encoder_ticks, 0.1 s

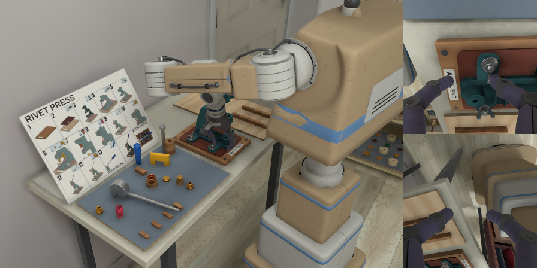R joints 93 63 -119 136 -56 -14 -15, 248 -279 98, 3 23 -97, -99 17 1, 45, tips 0 -31 146, 0 30 146. L joints 77 23 -103 105 -61 -17 -3, 334 106 53, 5 -24 -97, 98 18 0, 46, tips 0 33 146, 0 -30 146. Torso joints 561. Base. Camera -436 931 853, 60 -57 -56, -69 -73 0
3110,2766,692,3591,1412,1883,1873,45,0,-31,146,0,30,146,2928,2311,876,3244,1356,1856,2019,46,0,33,146,0,-30,146,561,0,0,2048

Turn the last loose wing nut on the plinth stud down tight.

3110,2767,692,3592,1412,1883,1873,45,0,-30,146,0,30,146,2927,2311,876,3255,1354,1854,2024,31,0,18,143,0,-31,146,561,0,0,2048
